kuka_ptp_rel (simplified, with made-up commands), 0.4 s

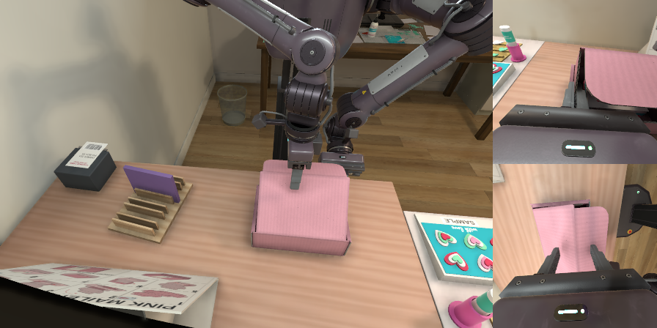R joints 109 9 -117 81 -69 22 71, 524 -28 1026, 0 0 -100, -100 -1 0, 60. L joints 95 15 -144 112 -27 -81 -11, 522 101 943, 93 0 -36, 0 -100 0, 2. Torso joints 806. Base. Camera 970 -85 1498, -70 -9 -71, -11 99 -2

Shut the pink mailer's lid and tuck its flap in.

R: PTP_REL {A1 -0.08, A2 2.63, A3 -0.33, A4 7.71, A5 4.63, A6 -14.06, A7 5.52}
L: PTP_REL {A1 0.01, A2 0.00, A3 0.01, A4 0.01, A5 -0.06, A6 0.00, A7 0.06}
L: GRIP(3.4)
